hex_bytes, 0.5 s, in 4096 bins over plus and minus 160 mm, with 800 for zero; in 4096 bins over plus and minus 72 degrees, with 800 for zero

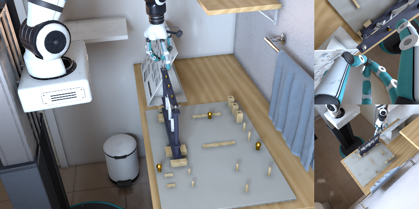R -27 602 1250, 0 100 0, -100 0 -8, 10, tips 0 -13 146, 89 -29 145, 7 10 145, -8 11 145, -89 -29 145. Camera 1635, -3 55 83, 100 6 0

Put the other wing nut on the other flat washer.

7FE7C68B78037FA57FFFF8008008007FF80180E7EF8007F480E7FE7F1800800800
